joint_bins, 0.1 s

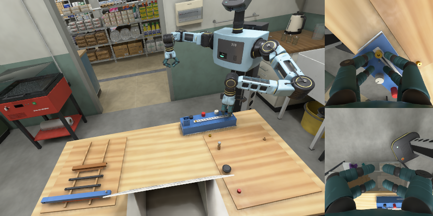R joints 95 87 -81 126 -82 101 70, 362 -340 235, 0 0 -100, -87 50 0, 13, tips 19 -15 109, 19 14 109, -19 15 109, -19 -15 109. L joints 46 59 -56 126 -110 97 82, 376 211 93, 0 -1 -100, 92 38 0, 20, tips 19 19 131, 19 -18 131, -19 -18 131, -19 18 131. Torso joints 715. Base. Camera 1083 678 770, -39 -70 -60, -81 57 -14

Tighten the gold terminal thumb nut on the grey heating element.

128 128 128 128 128 128 128 28 128 128 128 128 128 128 128 128 128 128 128 128 127 128 130 126 128 128 166 47 128 128 128 128 128 128 128 128 128 128 128 128 128 128 128 128
